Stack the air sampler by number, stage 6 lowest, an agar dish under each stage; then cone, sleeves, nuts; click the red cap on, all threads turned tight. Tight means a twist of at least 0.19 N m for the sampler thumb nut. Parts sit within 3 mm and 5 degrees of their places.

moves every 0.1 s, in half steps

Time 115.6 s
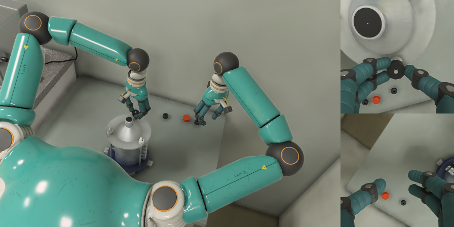C546 R556683416500600500411500455031t500475645i512523646m488524647e594647356 L492696429500600500424500565017t500517645i512484645m488482646e419624435

L503504503496598500500
L504502502496614500500
L504502502495618498500
L504504502495620496500e503530517
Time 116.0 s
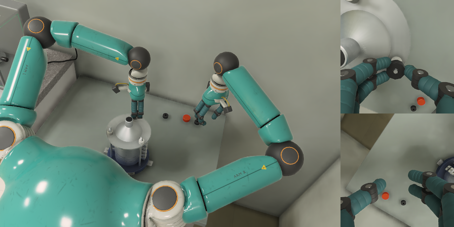C546 R556683416500600500411500455031t500475645i512523646m488524647e593647356 L493696430499600497490503599017t500517645i512483646m488482646e419631439

L504502502497620497500
L503502499500620496500
L503504499500620496500
L501502498500618496500
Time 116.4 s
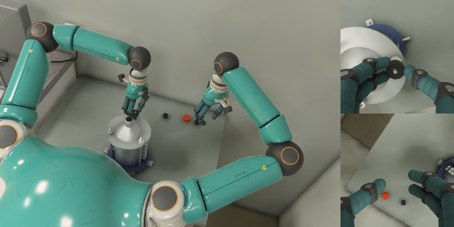C546 R556683416500600500411500455031t500475645i512523646m488524647e594647356 L493696430499600497570503571017t500517645i512483646m488482646e419637442

L501502498499618497500e506526511
L501502498497620497500
L501502498498620495500
L498504499498620495500e502526510
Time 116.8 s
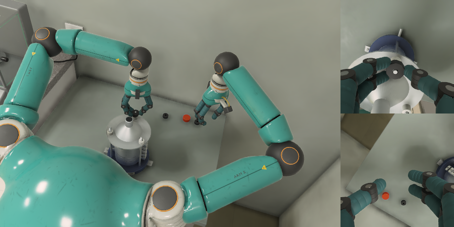C546 R556683416500600500411500455031t500475645i512523646m488524647e594647356 L493696429499600496600500492017t500517645i512483646m488482646e420643445

L498502499500618496500
L498502499500618496500
L498504499500618496500e503524508
L497502501499618497500
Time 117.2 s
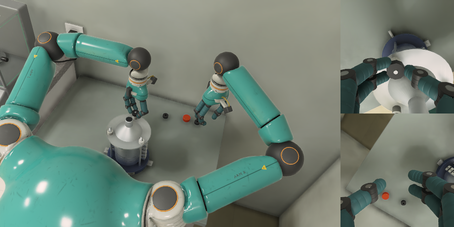C546 R556683416500600500411500455031t500475645i512523646m488524647e594647356 L493696429499600497559498419017t500517645i512484645m488482646e421647446

L497502501499618497500
L499504502497618497500e501524507
L499502502498620495500
L498502504498618495500
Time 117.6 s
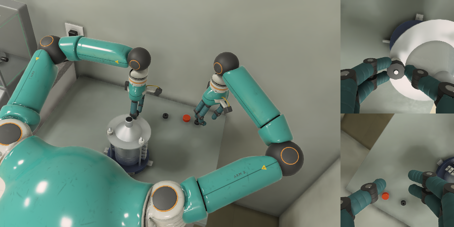C546 R556683416500600500411500455031t500475645i512523646m488524647e594647356 L493697429499600496476496403017t500518645i512484645m488483646e422652448

L498502504500618496500e501512503
L498502504500618496500e498496499
L498502504499618497500
L498502504499606497500e501512503
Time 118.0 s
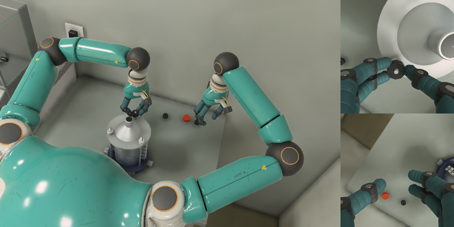C546 R556683416500600500411500455031t500475645i512523646m488524647e594647356 L492697429499600497410498456017t500518645i512484645m488483646e422654448

L500502504499586497500
L500502504499556497500
L501502503498526499500
hold
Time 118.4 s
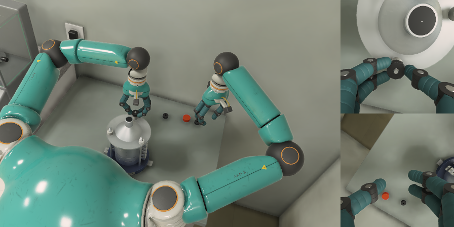C546 R556683416500600500411500455031t500475645i512523646m488524647e594647356 L492697429499600496400499499017t500518645i512484646m488483646e422656448

hold
L501500503t500491497i500505499m500507498
L501498503502494501500t500497499i500502500m500502500
L501492503502476501500t500501500i500499500m500499500
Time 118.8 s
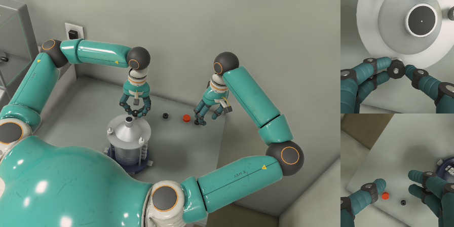C546 R556683416500600500411500455031t500475645i512523646m488524647e593647356 L492696429499600497400499497019t500518646i512483646m488482647e422656448

L501486503502454501500t500502500i500498500m500498500
L500484500501424503500t500503500i500497500m500497500
L501486498500400504500t500504500i500496500m500495500e496470494
L501492498500390504500t500505500i500495500m500495500e496472494
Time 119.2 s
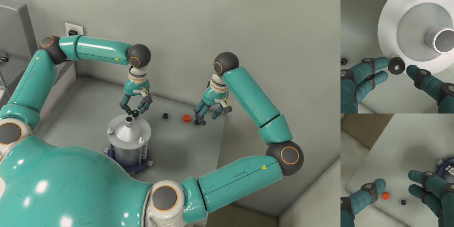C546 R556683416500600500411500455031t500475645i512523646m488524647e594647356 L492694429499600496419497441027t500523646i512480646m488478647e422652447

L501498498501388503500e494476493
L501500498501390503500i500497500
L501502498500390504500
L503500499500388504500e500474491
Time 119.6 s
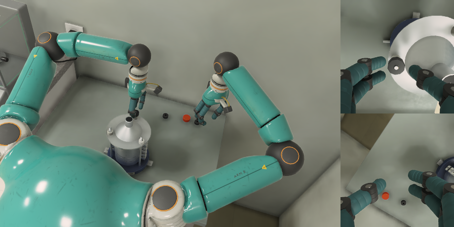C546 R556683416500600500411500455031t500475645i512523646m488524647e593647356 L493694429499600496488496401032t500525646i512476646m488476647e421647446

L502500501502388505500
L502500501503388503500
L502500501501388503500
L502500501501390503500e499472488
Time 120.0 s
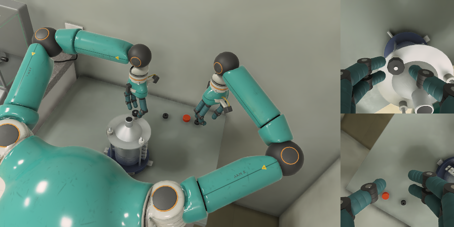C546 R556683416500600500411500455031t500475645i512523646m488524647e593647356 L493694429499600496565498424032t500525646i512476646m488476647e420642444

L501500503500390504500
L502500501500390504500
L501500503500388504500
L499500502502388505500e498470486
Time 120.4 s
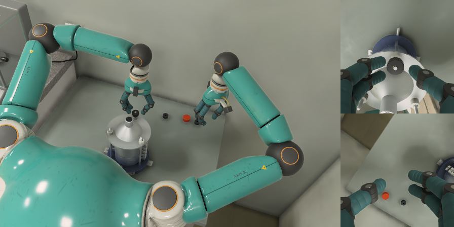C546 R556683416500600500411500455031t500475645i512523646m488524647e593647356 L493694429499600496600501495032t500525646i512476646m488476647e420637442

L499500502502388505500
L500500500502388505500
L499502502501390503500
L499500502501390503500e497470483
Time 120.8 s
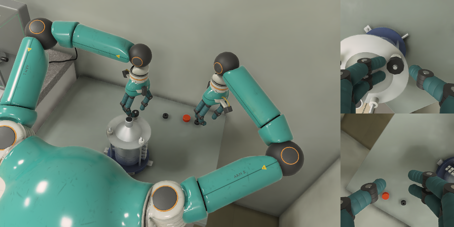C546 R556683416500600500411500455031t500475645i512523646m488524647e594647356 L493694430499600496572503570032t500525646i512476646m488476647e419631439

L497500501500390504500
L498500499502390505500
L498502499502388505500
L498500499500388504500
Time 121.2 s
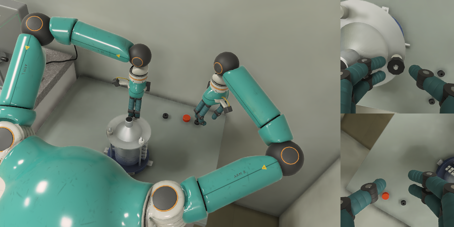C546 R556683416500600500411500455031t500475645i512523646m488524647e594647356 L493694430499600497498503600032t500525646i512476646m488476647e419625435

L497500501500388504500e502468477
L498506499500390504500
L498512499502394505500
L498516499501408503500
